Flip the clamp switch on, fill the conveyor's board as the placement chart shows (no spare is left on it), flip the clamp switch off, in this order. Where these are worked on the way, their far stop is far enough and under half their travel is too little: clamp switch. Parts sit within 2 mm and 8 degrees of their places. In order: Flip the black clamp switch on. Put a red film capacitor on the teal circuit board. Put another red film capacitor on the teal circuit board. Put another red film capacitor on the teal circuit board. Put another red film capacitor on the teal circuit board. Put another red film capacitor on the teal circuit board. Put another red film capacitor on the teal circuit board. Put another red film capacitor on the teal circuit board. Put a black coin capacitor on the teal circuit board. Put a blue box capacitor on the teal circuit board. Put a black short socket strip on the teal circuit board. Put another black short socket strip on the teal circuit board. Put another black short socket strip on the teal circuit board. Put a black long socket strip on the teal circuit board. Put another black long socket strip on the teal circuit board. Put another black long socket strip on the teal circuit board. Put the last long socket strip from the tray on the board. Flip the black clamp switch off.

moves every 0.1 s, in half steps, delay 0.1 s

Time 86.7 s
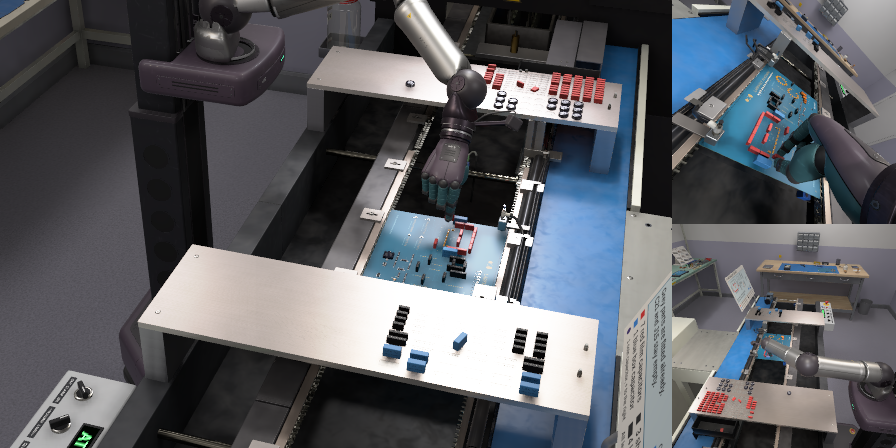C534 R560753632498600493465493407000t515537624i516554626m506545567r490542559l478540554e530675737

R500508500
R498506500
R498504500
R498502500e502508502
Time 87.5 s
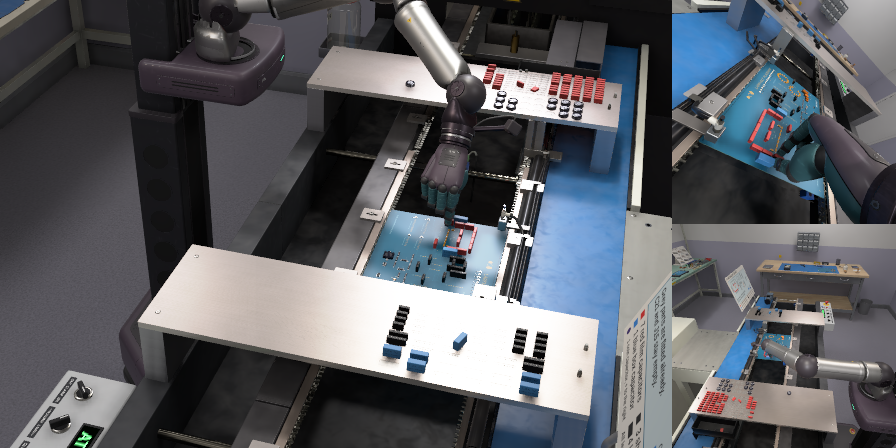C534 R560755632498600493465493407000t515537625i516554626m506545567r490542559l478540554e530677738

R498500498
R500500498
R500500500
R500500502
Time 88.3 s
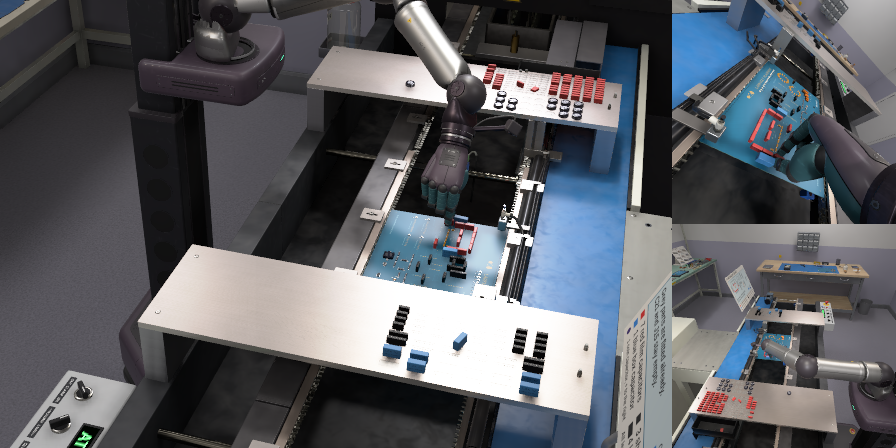C534 R560755632498600493465493407000t515537625i516554626m506545567r490542559l478540554e530677738

R496500499
hold
R498502498
hold
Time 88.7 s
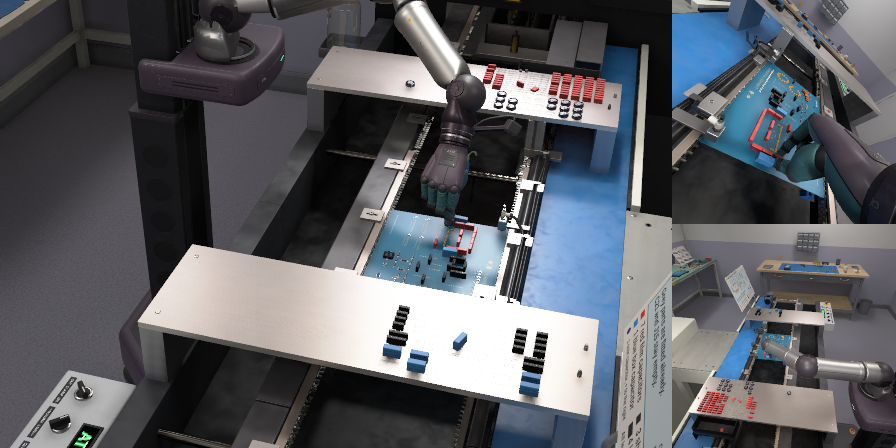C534 R560755632498600493465493407000t516537625i516554626m506545567r490542559l478540554e530677738

R498504500
hold
hold
R498496500
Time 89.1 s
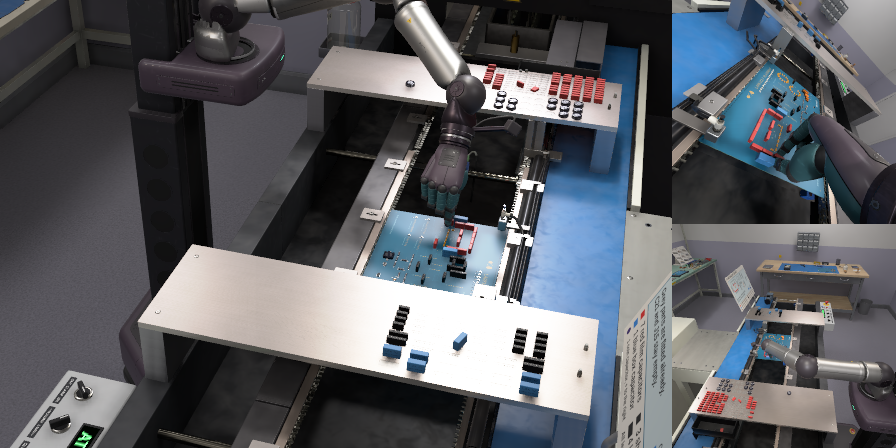C534 R560755632498600493465493407000t515537625i516554626m506545567r490542559l478540554e530677738

R498492500
R498488498
R498488498
R498490498
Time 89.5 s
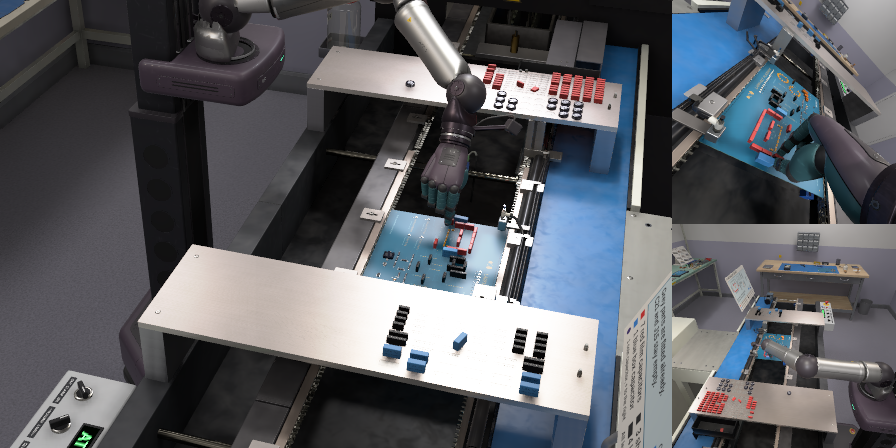C534 R560755632498600493465493407000t516537625i516554626m506545567r490542559l478540554e530676738

hold
hold
hold
hold
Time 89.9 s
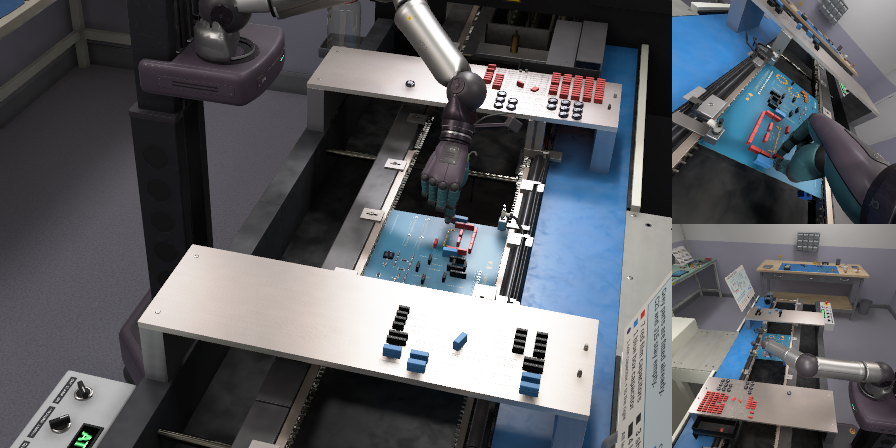C534 R560754632498600493465493407000t516537625i516554626m506545567r490542559l478540554e530676738

R498502500502496498500
R496506501504490497500
R496506501
R496506501
R498504500t501507497i501494498
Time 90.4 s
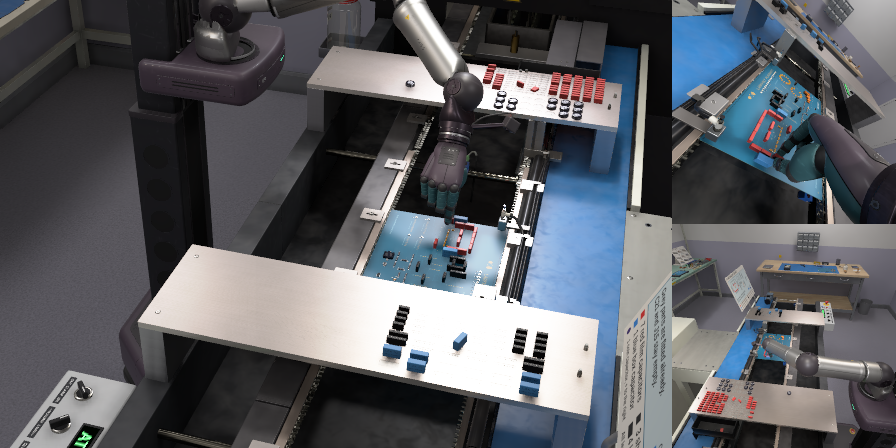C534 R560755632499600495468495405000t516537625i516554626m506545567r490542559l478540554e530674737

hold
R498502500
R496502499
hold
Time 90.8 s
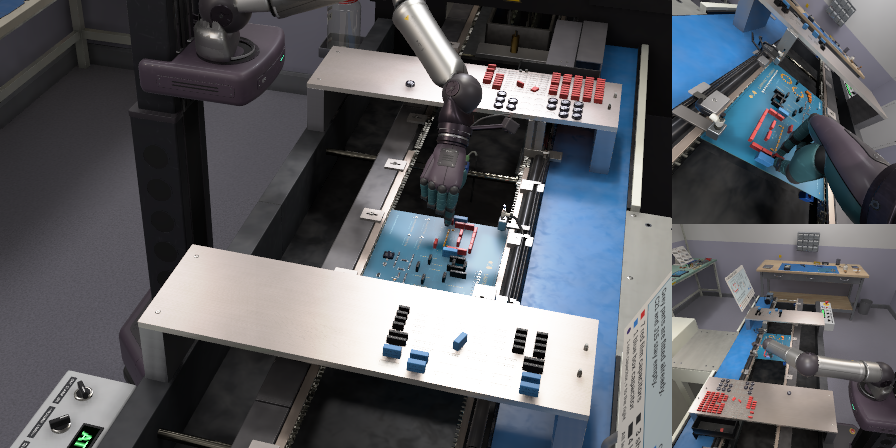C534 R560755632500600495469495405000t516538624i516554626m506545567r490542559l478540554e530674737

hold
R498500498
R500500500
hold
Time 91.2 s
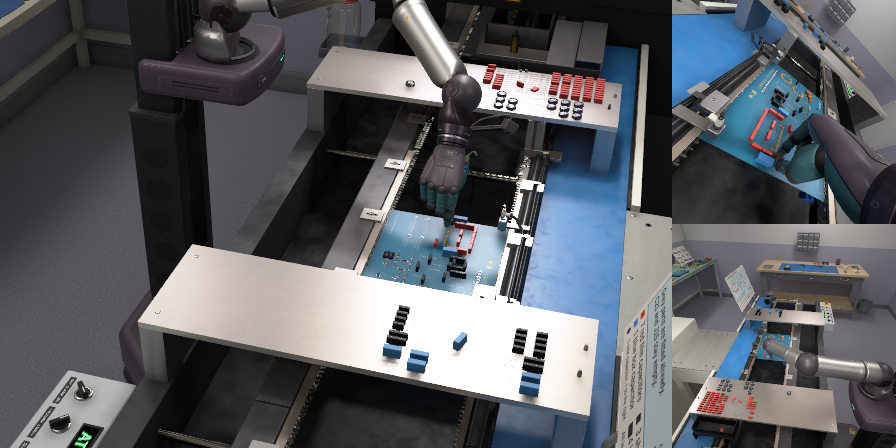C534 R560755632500600495469495405000t516538624i516554626m506545567r490542559l478540554e530675737

R500498502
R499498504
hold
R496498503
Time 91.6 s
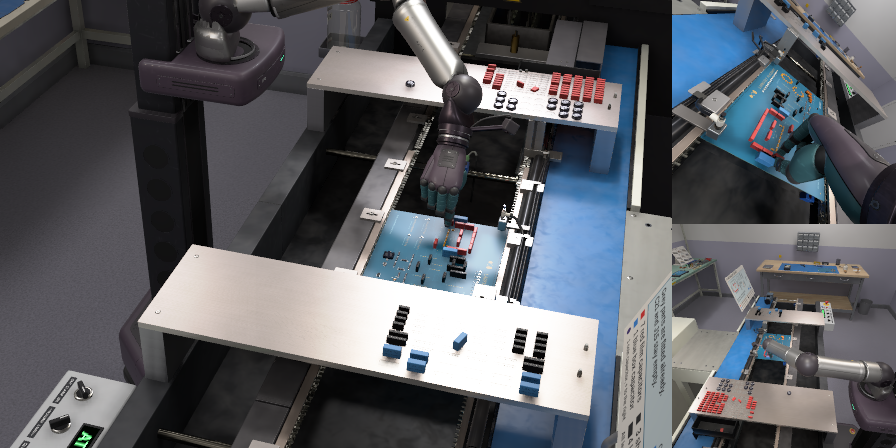C534 R560756632500600495469495405000t516538624i516554626m506545567r490542559l478540554e530675737

hold
R496500499
R495500497
R497502496
